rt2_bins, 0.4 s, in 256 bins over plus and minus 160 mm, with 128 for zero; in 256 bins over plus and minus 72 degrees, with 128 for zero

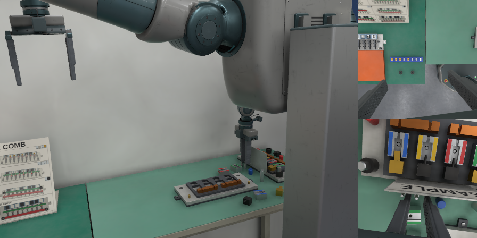R 527 -302 47, 0 0 -100, -99 14 0, 27. L 400 528 535, 0 0 -100, 0 -100 0, 128. Base. Camera -500 593 608, 86 -45 -25, -48 -88 -5

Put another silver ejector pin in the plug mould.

0 129 129 118 128 128 128 202 128 128 128 128 128 128 0 128 128 128
